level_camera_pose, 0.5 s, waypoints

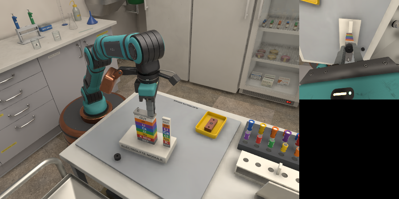R -24 450 572, 0 100 0, -17 0 -99, 23. Camera 649, -4 58 81, 100 7 0
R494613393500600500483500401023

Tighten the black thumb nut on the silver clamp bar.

R494613393500600500452500412000
